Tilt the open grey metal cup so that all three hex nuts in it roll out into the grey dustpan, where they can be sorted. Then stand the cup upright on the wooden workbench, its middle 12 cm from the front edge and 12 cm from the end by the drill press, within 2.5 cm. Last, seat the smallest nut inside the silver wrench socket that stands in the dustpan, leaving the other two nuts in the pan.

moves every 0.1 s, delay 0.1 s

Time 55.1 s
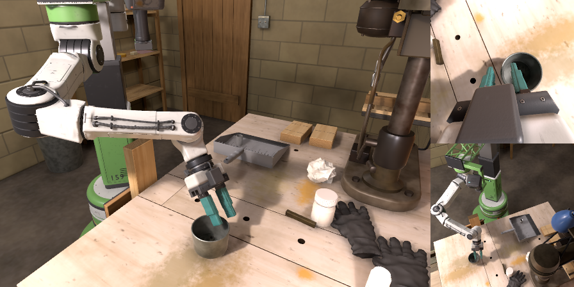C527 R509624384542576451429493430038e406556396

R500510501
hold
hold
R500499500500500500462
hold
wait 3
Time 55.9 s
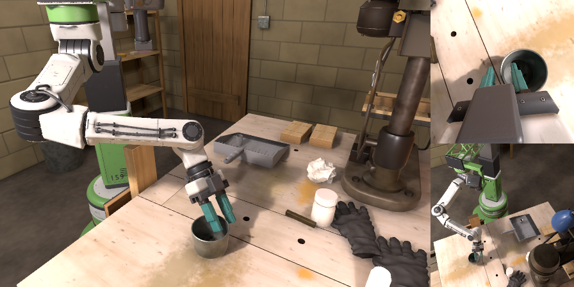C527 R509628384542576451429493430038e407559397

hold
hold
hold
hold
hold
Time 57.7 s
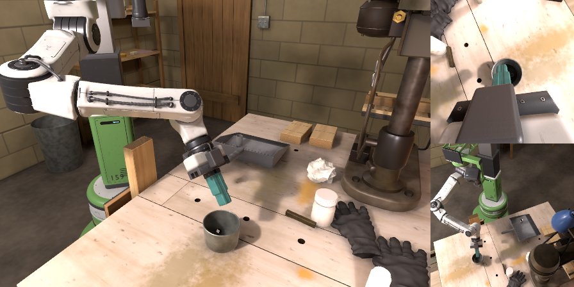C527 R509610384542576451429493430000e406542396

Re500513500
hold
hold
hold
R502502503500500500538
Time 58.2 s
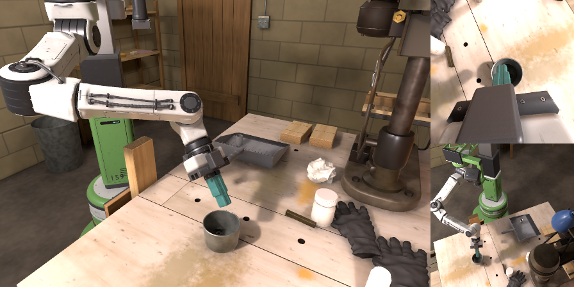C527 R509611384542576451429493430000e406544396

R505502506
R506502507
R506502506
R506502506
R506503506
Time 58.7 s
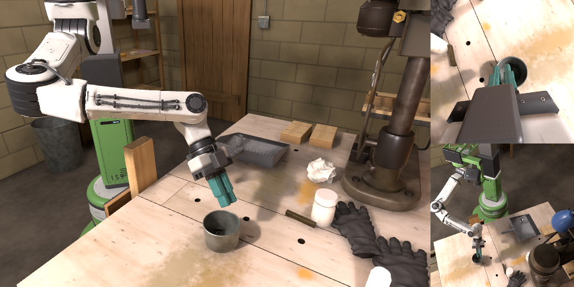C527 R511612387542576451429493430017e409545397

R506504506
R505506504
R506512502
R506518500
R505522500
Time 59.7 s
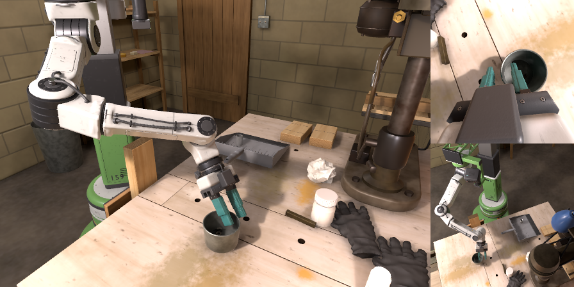C527 R515627389542576450429493430038e415553400

hold
R500500501500500500462
hold
hold
hold
hold
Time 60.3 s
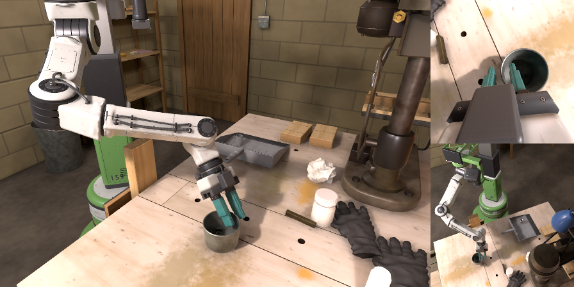C527 R516628389542576450429493430032e415553400

hold
hold
hold
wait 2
R500497500
R500491500e499494500
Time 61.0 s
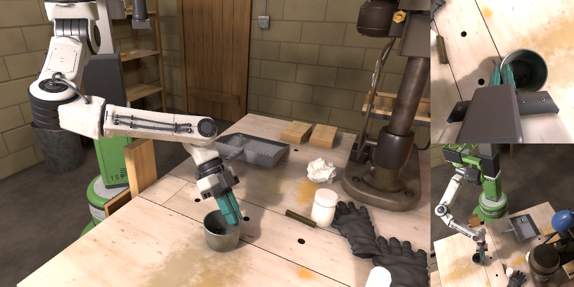C527 R516628389542576451429493430009e415553400

R500482500e499486500
R500475500e499479500
R500473500e500475499
R499476500e500477499
R499481501e500481500
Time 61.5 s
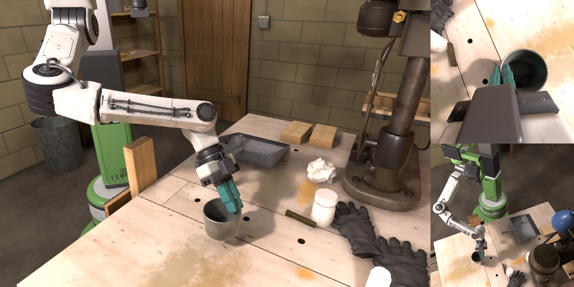C527 R516617389542576451429493430009e415545400

R500482500e500481501
R500482500e501481501
R500488500e501485501
Re501494501
R500499501
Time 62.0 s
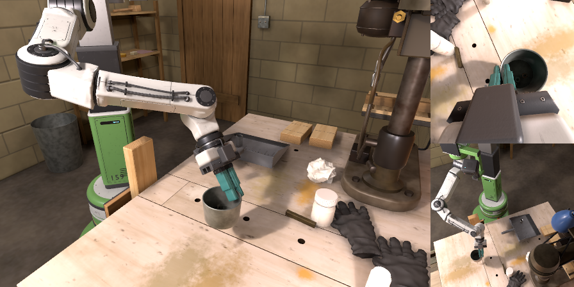C527 R515609389541576451429493430009e415536400

hold
hold
hold
R504498511503501501500
R508497524506502501500
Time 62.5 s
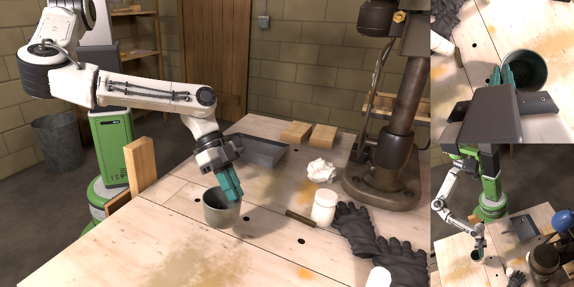C527 R515609389542576451429493430009e415536400

R513496538509503501500
R516495546512504501500
R518495551514505501500e524508510
R518495553514505501500e525510512
R519496554514505502500
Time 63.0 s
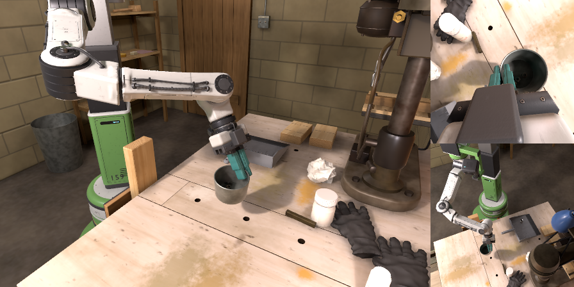C527 R522608409537585463425504434009e424537404

R519495554515505502500
R519496554515505501500
R519496554515506501500
R519497555515506501500e526512520
R519497555515505501500e524514521
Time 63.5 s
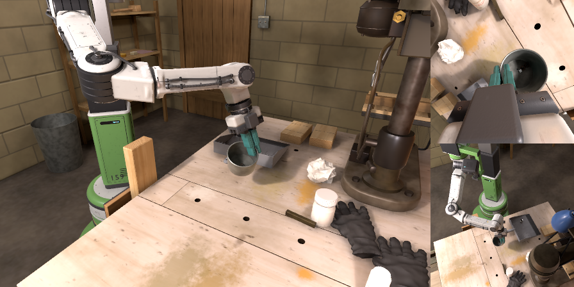C527 R533605440531594485417519447009e439541412

R519498554515505501500
R519498554516505501500
R519499554516506501500
R519500555517506501500
R520502555517506501500
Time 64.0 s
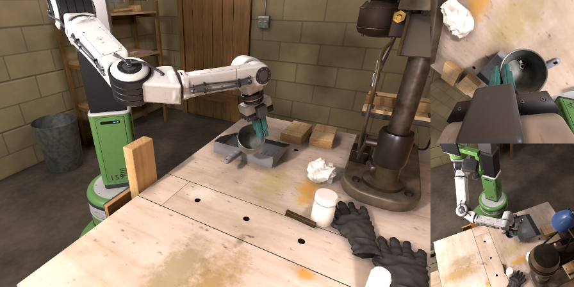C527 R543605469528595510412530463009e452548424

R519504554517506501500
R519506554517506501500
R519507553518506501500
R519509552518506501500e512519534
R519511551518506501500
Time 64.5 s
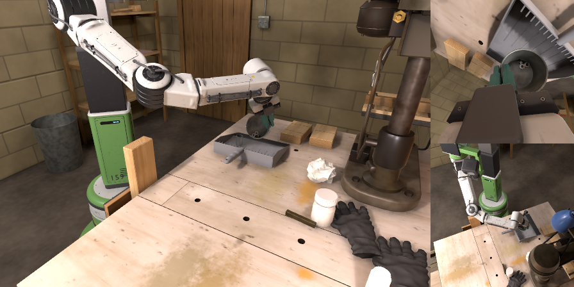C527 R553608498528589536408536484009e461554439

R517513548517506501500
R516512543515506501500
R512510532512505501500
R508506521508503500500
R504503510
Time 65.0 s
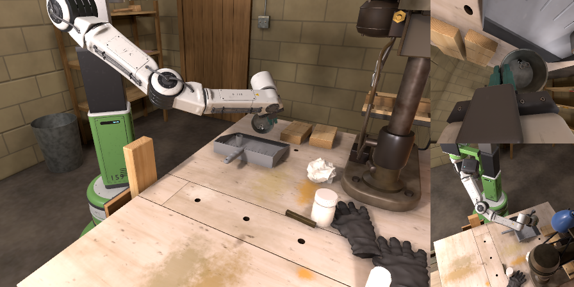C527 R560614519530578555406535502009e466562456

hold
hold
R500499500501500500500
hold
hold
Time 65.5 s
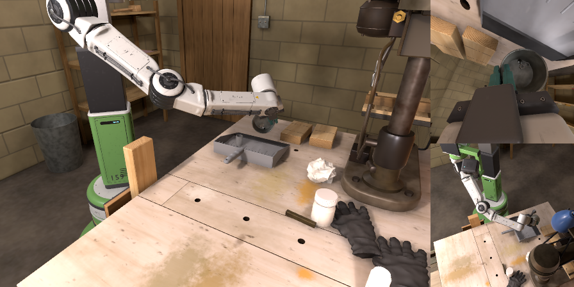C527 R561615521531576557406535504009e466563459

R500502498504500499500
R501505496508500498500
R501509493511500498500
R501510493513500497500
R501510492514500497500
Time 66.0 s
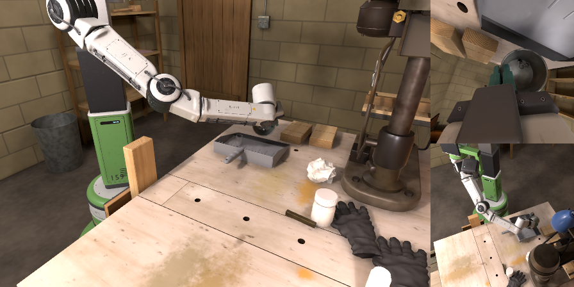C527 R562617519532568566407536508009e464566460

R501509492514501497500
R501506494511501498500
R500504496508500498500
R500500497507500498500
R499499497507500499500
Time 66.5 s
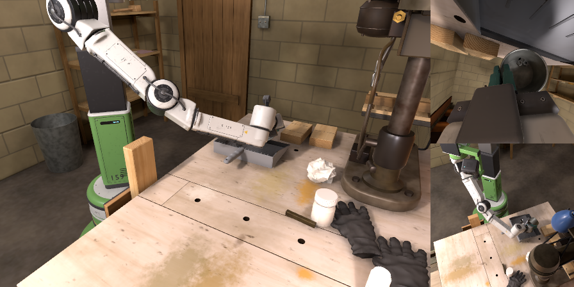C527 R562621516535552578409538516009e461571464

R499498498506500499500
R499498498506500499500
R499498497506500499500
R499498497506500499500
R500497498506500498500
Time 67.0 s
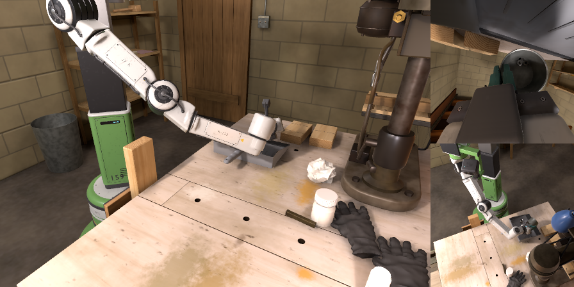C527 R562620515536543583410538520009e461572466

R499498498506500499500
R499498497506500499500
R500497497505500499500
R500496498506500499500
R499496498506500499500
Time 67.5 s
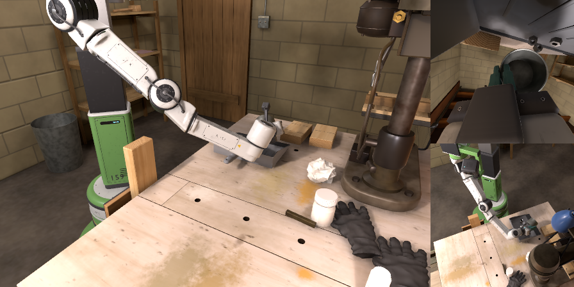C527 R562619513537533587410538524009e463571468

R499498498504500499500
hold
hold
hold
R500494502496500501500
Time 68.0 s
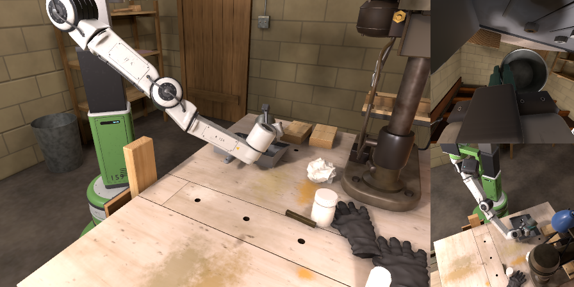C527 R561619512537527589411537526009e464570470

R501488505492500502500
R501482507487499502500
R500480509484498501500
R500481511483496498500
R499485512484494496500
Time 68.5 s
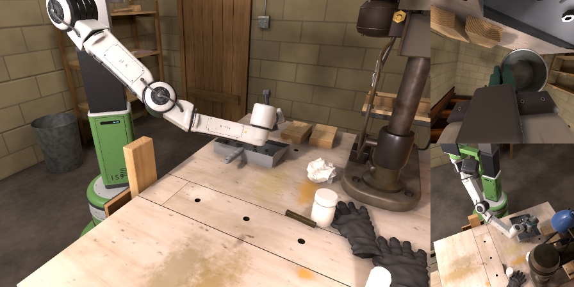C527 R562611516535546582410540516009e460572462

R498490513485492493500
R497493514486491491500
R497496515487490491500
R498496514487489491500
R497498515488489491500
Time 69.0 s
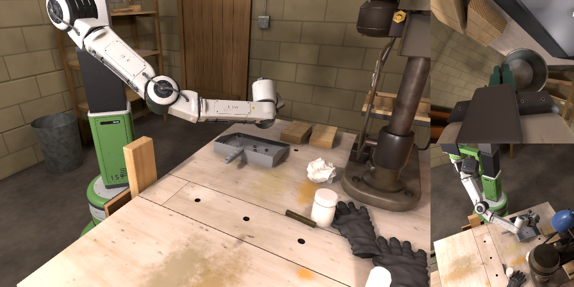C527 R561607523531562572416554490009e463567459

R498497516488490490500
R497498516488490490500
R498498516487489491500
R498500517487489491500
R498500518487490491500e506494508
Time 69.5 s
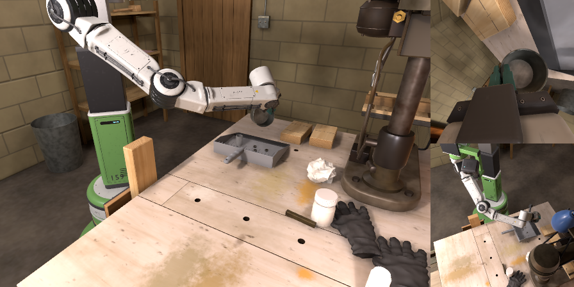C527 R560607530530571564430562465009e467562460

R497501518488490491500e506494507
R497501518488490491500e508492507
R498501518487489490500
R498502519487490490500
R498502520488490490500
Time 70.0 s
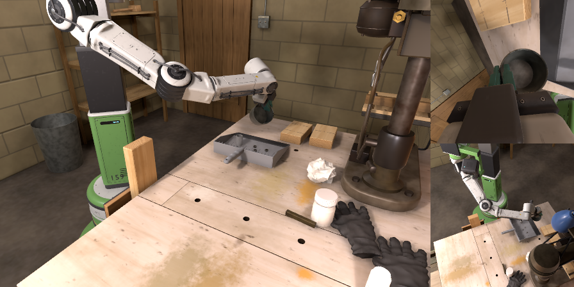C527 R558607541532580551452560436009e471558464

R497503521488490491500
R497504521487490491500
R498504521487489491500
R498504522487489490500
R498504522487490490500
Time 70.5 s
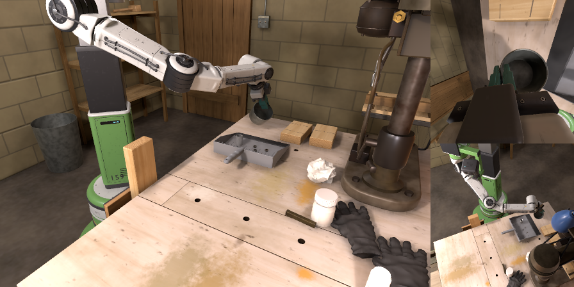C527 R557609551537584540474551418009e476553470

R498505523488490491500
R498505523488490491500
R498505523487490491500
R498504523487490490500
R498505522487490490500
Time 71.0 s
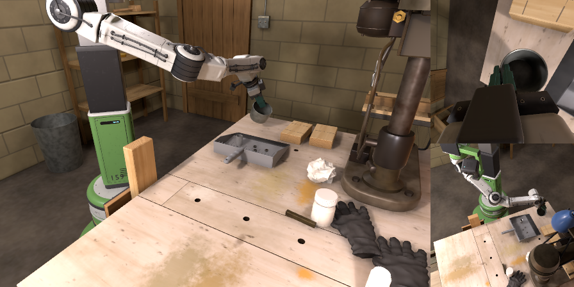C527 R556612563546584529498533406009e480548481

R498505522488490490500
R499507521488489491500
R499510518487489491500
R499514513487490491500
R499516509489491491500
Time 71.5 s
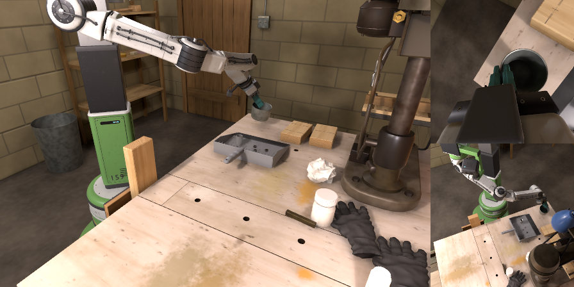C527 R556616574556581520521509403009e481544495

R500515505492493493500e496507513
R500512501494496496500
R500506500497498498500
R500502500
hold
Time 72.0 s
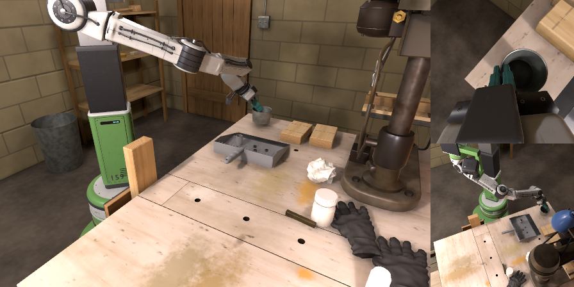C527 R556623576562576516532493405009e480546501

hold
hold
R499505498
R498510496
R498510495
R499507497
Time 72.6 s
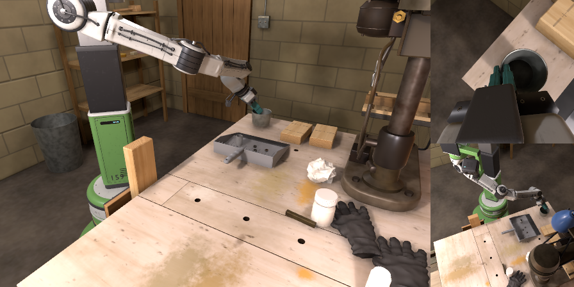C527 R555626575562577516532493405009e479547501

R500505499
R500504500500500500516
R500502500
hold
R499501500
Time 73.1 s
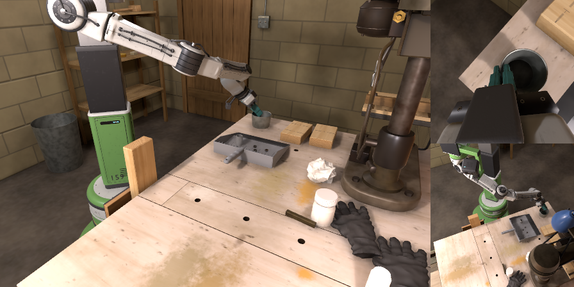C527 R555628575562577516532494405009e479549501

hold
R500500500
hold
hold
hold
R500488500
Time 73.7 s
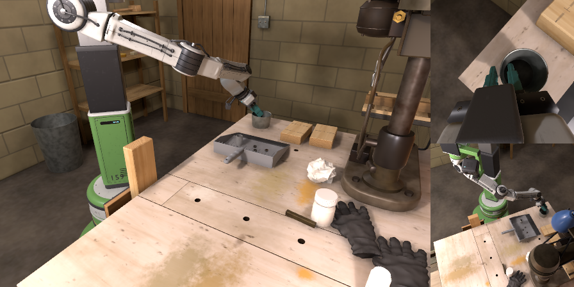C527 R555628575562577516532493405025e478549501

R499476497
R498470485500501502500
R495473471499502505500
R493481457499503507500
R491492448499504509500e499498452
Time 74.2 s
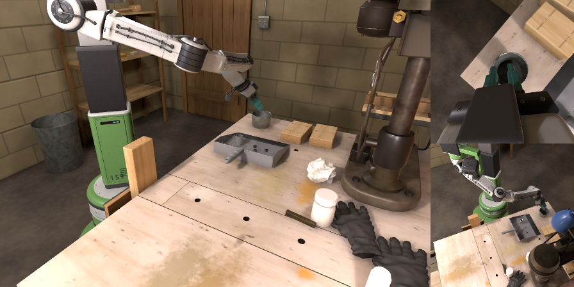C527 R554618569560578514531494405025e482544491

R491498444499504509500
R491500444500504509500
R491501444500504509500
R491503444499504509500
R491504445499504508500
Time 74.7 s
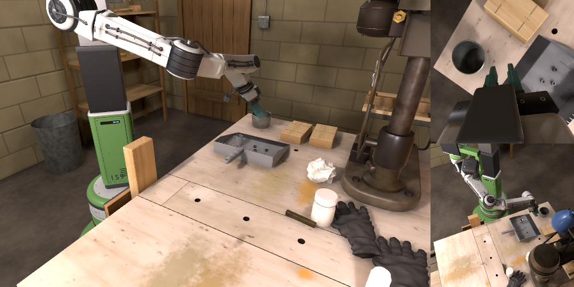C527 R550616541548587510524497403025e480543466

R490506445499503508500e484503462
R490508445500503508500e482505464
R491511447500503508500e482505469
R492518453499503507500e484507477
R493524461499503506500
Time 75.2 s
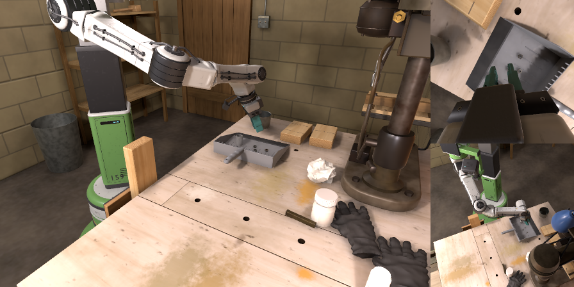C527 R545620509535593506518500402025e472544447

R496525474
R498520486500501502500
R499511495
hold
hold
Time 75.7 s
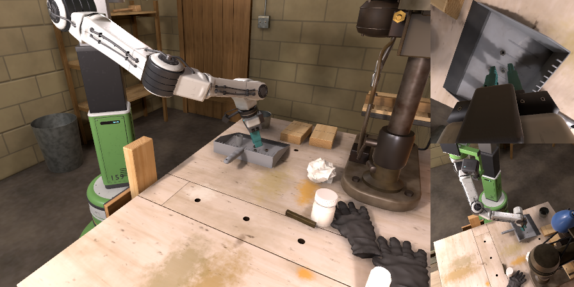C527 R543630499530595505516500401025e467548443

R500500501
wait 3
R500505500
R500510500
R500512500
R500510500
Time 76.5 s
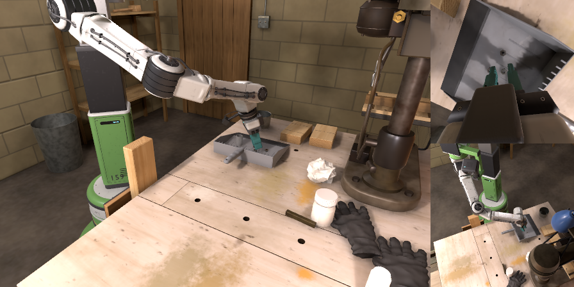C527 R543633500530595505516500401025e467549444

R500508500
R500505500
R500502500
hold
R499500500500500500475
hold
R500500500
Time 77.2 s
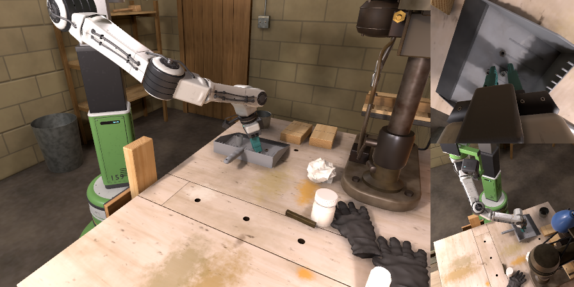C527 R543636500530595505516500401025e467551446

hold
hold
hold
hold
hold
R500487500
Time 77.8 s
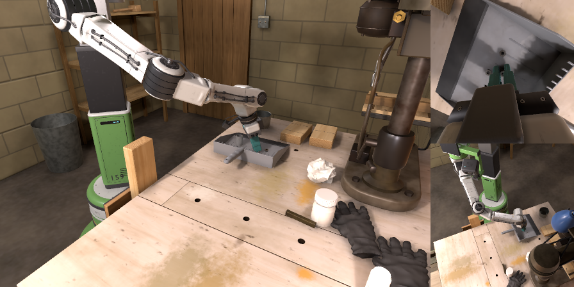C527 R543636499530595505516500401011e467551446

R498475502
R491466509
R481467518
R472477528e501494496
R468491532
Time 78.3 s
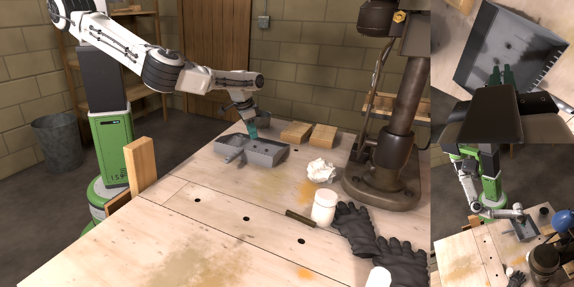C527 R538622505531595505516500401011e468545442

R475502526
R484507516
R492506508
hold
R500500500
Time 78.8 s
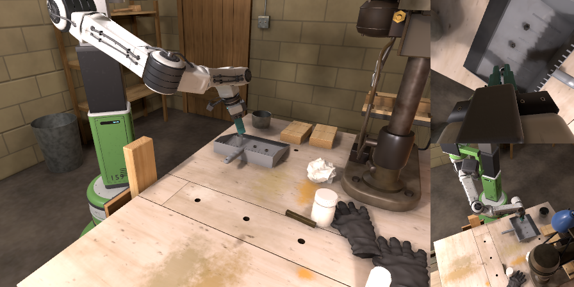C527 R528623514530595505516500401011e468546443

hold
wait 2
R500503499
R500505498
R500505498
R500504499
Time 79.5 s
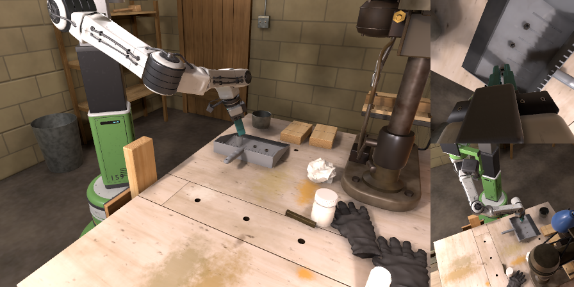C527 R528625514530595505516500401011e468547443

hold
hold
hold
R500500500500500500531
hold
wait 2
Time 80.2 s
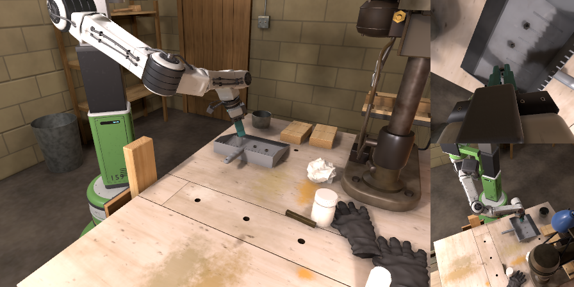C527 R529626513530595505516500401015e468548443

hold
hold
hold
hold
R500494500
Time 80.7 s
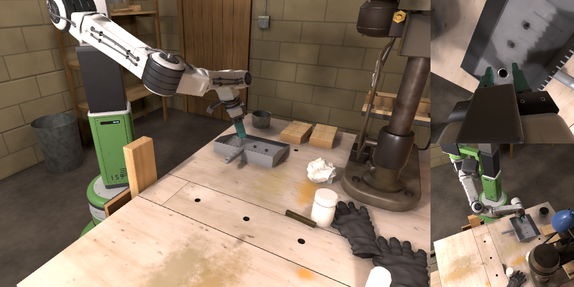C527 R529626513530595505516500401042e468548443

R499484500
R498472500500500498500
R495463500501500495500e497485486
R492458499501500492500e494485482
R490458498501500490500e493485481
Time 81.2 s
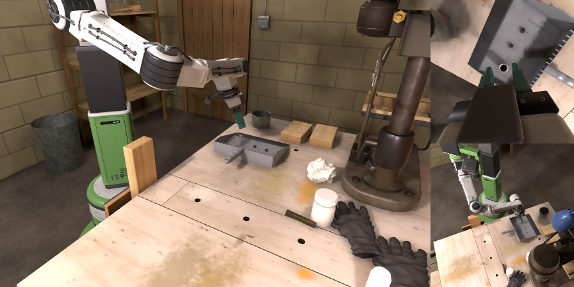C527 R527613513535593506516500401042e468543440

R491465499501500491500
R493474499501500493500
R496484499501500496500
R498493500
hold
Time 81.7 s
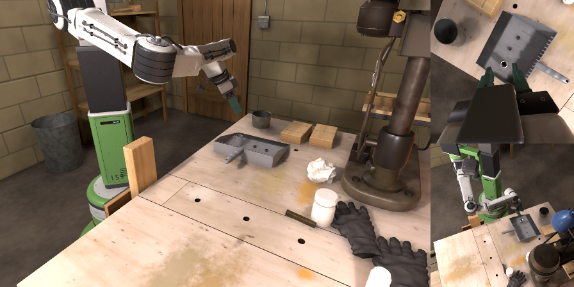C527 R523599513546588508516500401042e465536432

hold
hold
hold
hold
hold
